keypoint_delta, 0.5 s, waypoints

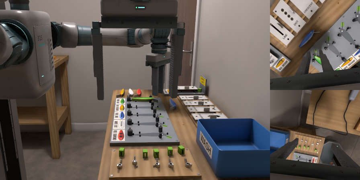R 5 134 442, 0 100 0, -99 0 -11, 128. L 99 298 984, 0 100 0, -59 0 -81, 34. Base. Camera 350, 0 28 96, 100 0 0

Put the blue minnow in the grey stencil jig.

R500500500 L553502486480501525518501473 B500500500
